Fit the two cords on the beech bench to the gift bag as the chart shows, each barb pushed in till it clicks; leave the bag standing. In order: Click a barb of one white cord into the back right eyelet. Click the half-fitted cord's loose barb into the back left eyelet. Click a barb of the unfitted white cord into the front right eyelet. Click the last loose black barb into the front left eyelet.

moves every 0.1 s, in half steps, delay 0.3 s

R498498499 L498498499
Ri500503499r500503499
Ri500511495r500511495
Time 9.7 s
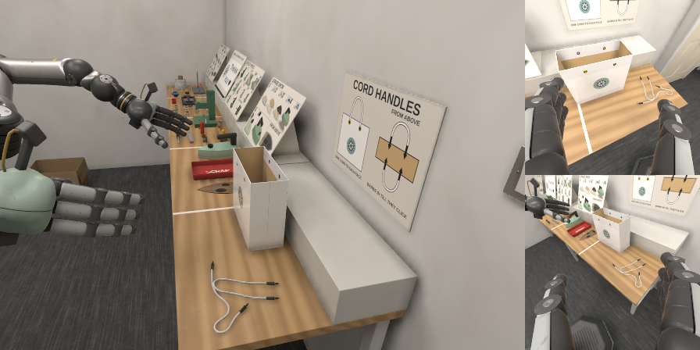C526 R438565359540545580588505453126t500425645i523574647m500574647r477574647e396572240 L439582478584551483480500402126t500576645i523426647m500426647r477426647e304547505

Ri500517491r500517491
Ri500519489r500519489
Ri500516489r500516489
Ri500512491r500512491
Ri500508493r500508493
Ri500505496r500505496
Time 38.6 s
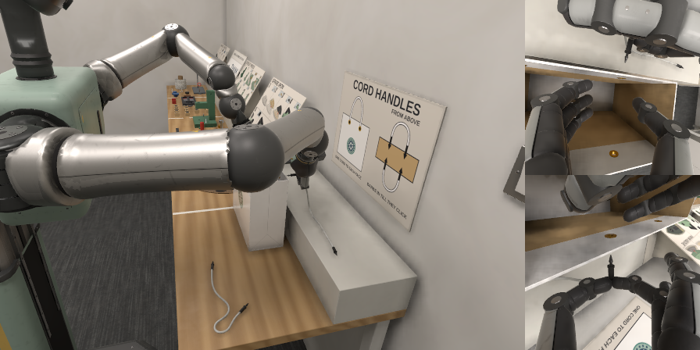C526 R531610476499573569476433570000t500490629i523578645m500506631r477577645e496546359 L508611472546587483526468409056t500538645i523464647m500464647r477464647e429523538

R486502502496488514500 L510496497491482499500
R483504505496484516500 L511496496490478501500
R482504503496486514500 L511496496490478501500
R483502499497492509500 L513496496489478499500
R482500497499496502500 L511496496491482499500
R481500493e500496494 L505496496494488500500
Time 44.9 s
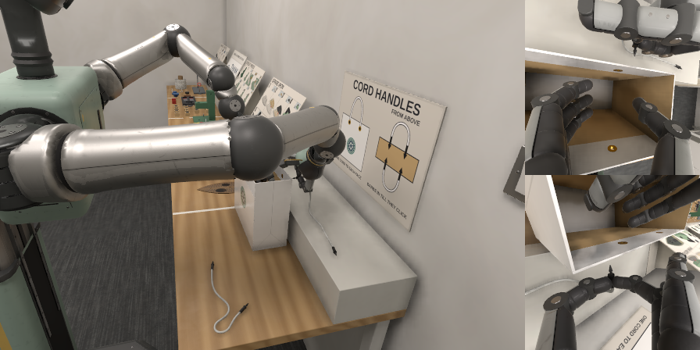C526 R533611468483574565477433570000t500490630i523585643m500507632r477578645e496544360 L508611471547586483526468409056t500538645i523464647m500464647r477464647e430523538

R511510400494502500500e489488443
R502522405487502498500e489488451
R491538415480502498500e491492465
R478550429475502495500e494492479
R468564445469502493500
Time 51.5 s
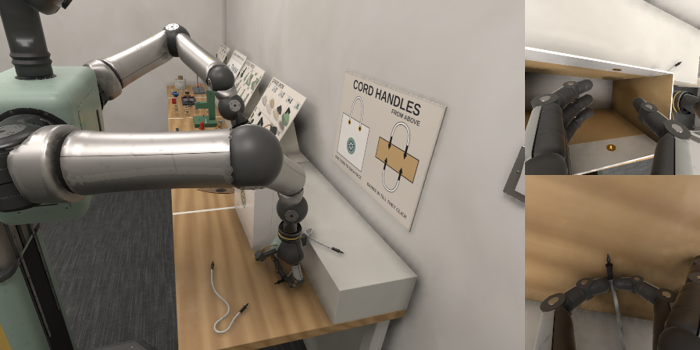C526 R522664420500600500444500583002t500487628i523602629m500507630r477600631e496548364 L508611470547586483526468409056t500538645i523464647m500464647r477464647e430523538

Rt500501499m500498499
Rt500503498i500498502m500495497r500501499
Rt500505497i500494505m500491495r500498502
Rm500491495r500494505
Ri500494505r500492506
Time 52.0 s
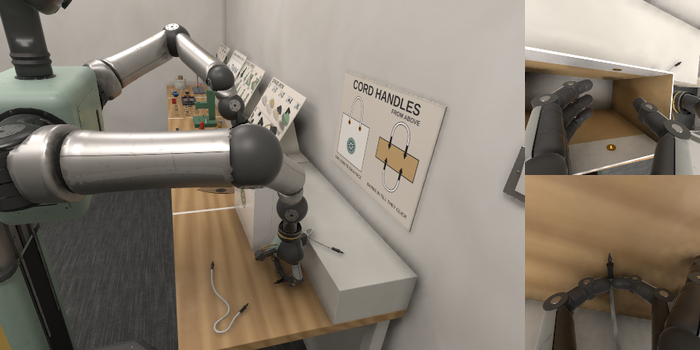C526 R522664420500600500444500583000t500489629i523602629m500506631r477600632e496548364 L508611470547586483526468409056t500538645i523464647m500464647r477464647e430523538

Ri500494505r500491506
Ri500494505r500492506
Rt500506497i500493505r500494505
R496506495t500507496i500492506m500489494r500494505
R496496495t500513492i500494504m500482487
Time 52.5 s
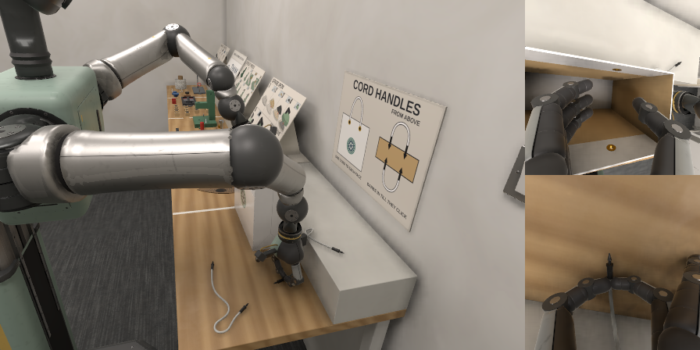C526 R522664420500600501444499583000t500489629i523598633m500505630r477598633e496548364 L508611470547586483526468409056t500538645i523464647m500464647r477464647e430523538

R496484495t500518487i500494505m500475478
R499476496i500494504m500474477r500495504
R498472499i500493504m500475480r500496503
R498472499t500514490i500493504m500479485r500496503
R498476501t500510493i500493504m500484490r500496503
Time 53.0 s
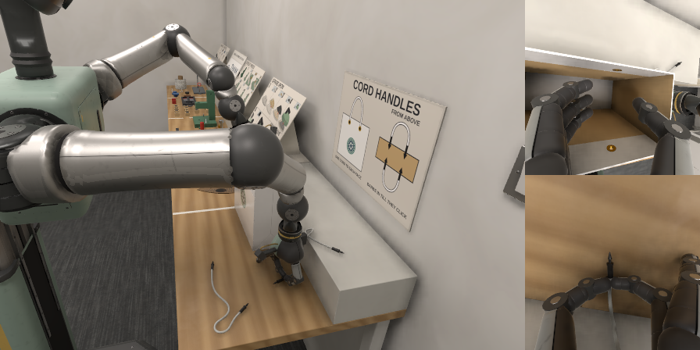C526 R521662420499600501444499583000t500490629i523593637m500505630r477593637e496547363 L508611470547587483526468409056t500538645i523464647m500464647r477464647e430523538

R498484501t500509494i500493504m500486491r500498501
hold
R499498498i500497501r500502499
hold
Ri500499500
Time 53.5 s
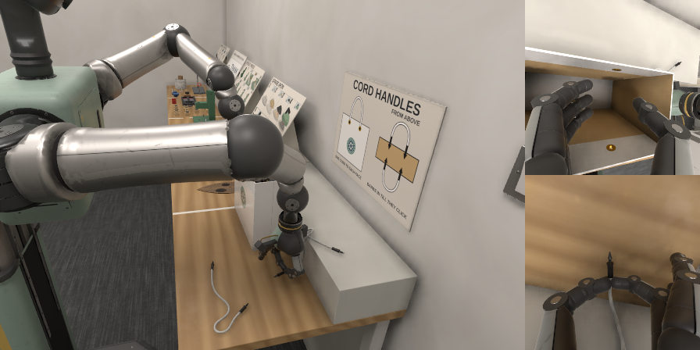C526 R521656420500600500444500583000t500489630i523583643m500505631r477587642e496543362 L508611470547586483526468409056t500538645i523464647m500464647r477464647e430523538

Ri500498501
R500488500504500501500 L500498500
R505466503509502501500 L505498503
R512440505516506504500 L507500502501500502500
R514418506525510507500e491470444 L507500502
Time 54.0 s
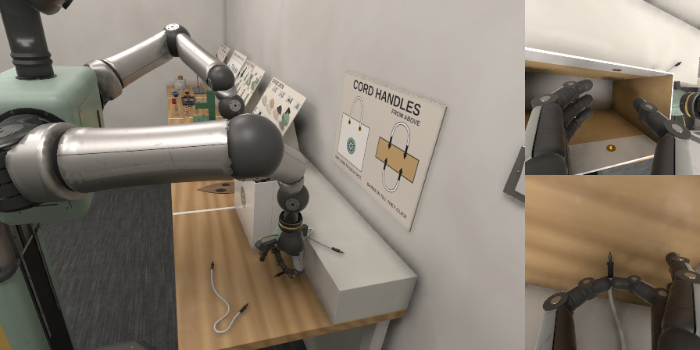C526 R521656420500600500444500583000t500489630i523579645m500505631r477587641e496543362 L508611470547586483526468409056t500538645i523464647m500464647r477464647e430523538

R519402507530512508500e487466437 L507498502
R522390510532512509500t500511493m500484489e485472438
R522390516533512511500t500510493m500485490e485480444
R522394525535512510500t500512492m500483488e487486456
R524404543534514508500t500511493i500499500
